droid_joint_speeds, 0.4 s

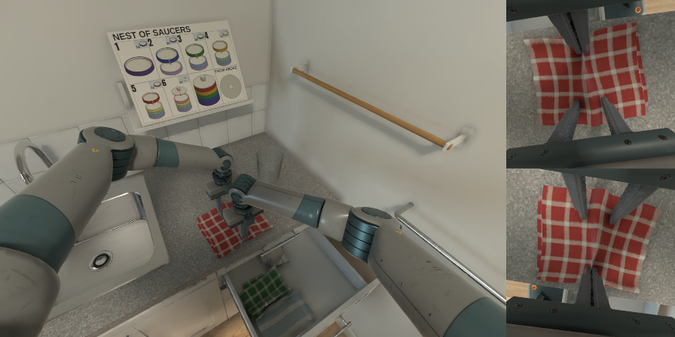R joints 60 -3 -86 69 58 -81 31, 585 129 926, 4 3 -100, 66 -75 0, 2. L joints 79 26 -116 68 97 -58 -97, 678 213 925, -5 -5 -100, -67 75 0, 50. Torso joints 940. Base. Head 10 42. Camera 139 16 1671, 73 13 -67, 17 -99 0

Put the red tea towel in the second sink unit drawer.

[0.00, 0.00, 0.00, 0.00, 0.00, 0.00, 0.00, 1.00, 0.00, 0.00, 0.00, 0.00, 0.00, -0.01, 0.00, 0.69, 0.000, 0.000, 0.000, 0.000, 0.00, 0.00]
